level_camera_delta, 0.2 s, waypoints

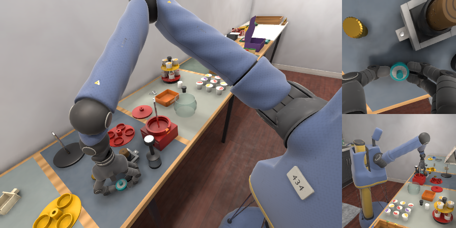R -237 577 288, 1 100 0, 89 -1 45, 35, tips 0 -30 158, 15 27 160, -15 27 160. Base. Camera 579, -5 63 78, 100 8 0

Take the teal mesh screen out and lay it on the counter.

R500502501500500500485t500503499i500496499m500496499 B500500500
